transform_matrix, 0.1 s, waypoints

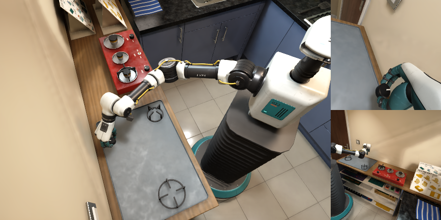R 452 -599 1054, 0 0 -100, 100 7 0, 25, tips 16 26 124, 24 66 125, 6 66 125, -10 43 56, -22 42 51. Base. Camera 618 -199 1975, -42 -24 -87, -49 87 0
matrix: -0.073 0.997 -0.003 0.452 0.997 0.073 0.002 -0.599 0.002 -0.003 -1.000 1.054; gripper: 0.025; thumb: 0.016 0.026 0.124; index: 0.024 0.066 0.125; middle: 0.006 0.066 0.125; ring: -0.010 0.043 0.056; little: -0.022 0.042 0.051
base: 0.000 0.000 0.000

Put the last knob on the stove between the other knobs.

matrix: -0.237 0.972 -0.003 0.447 0.972 0.237 0.002 -0.599 0.003 -0.003 -1.000 1.064; gripper: 0.011; thumb: 0.017 0.042 0.120; index: 0.023 0.056 0.123; middle: 0.006 0.059 0.122; little: -0.021 0.041 0.051
base: -0.001 0.000 0.000
